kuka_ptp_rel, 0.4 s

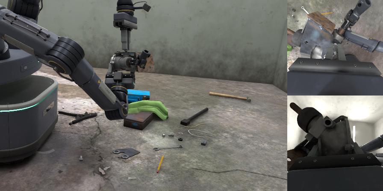R joints 17 105 28 53 -109 -101 18, 528 41 394, 0 66 75, -98 16 -14, 77. L joints -52 57 -52 81 39 59 151, 540 -10 458, 10 -22 -97, -42 -89 16, 11. Torso joints 11. Camera 612 -1168 612, 1 96 -28, 100 2 9

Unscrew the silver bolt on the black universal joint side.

R: GRIP(67.4)
L: GRIP(25.7)
